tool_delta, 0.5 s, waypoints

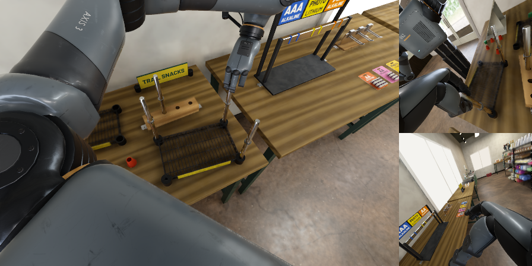R 500 232 134, -26 53 81, 95 0 30, 96, tips 17 -13 122, 29 106 123, 6 107 125, -18 107 121. L 103 406 440, 0 100 3, 36 -2 93, 11, tips 16 -33 124, 25 -61 125, 6 -61 125, -13 -40 66. Base. Camera 643, 0 85 53, 100 0 0

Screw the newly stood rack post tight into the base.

R500500500501500499500 L500500500501499485489t502483495i499511497m500509497r500500498 B500500500
